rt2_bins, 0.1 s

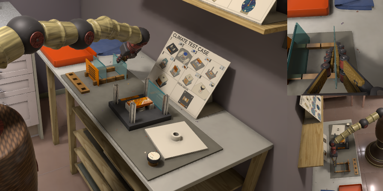R 776 570 94, -5 68 -73, 100 7 0, 2. Camera 86 -856 836, 44 73 -52, 88 -48 7

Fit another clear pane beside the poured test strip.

0 128 128 136 128 128 128 255
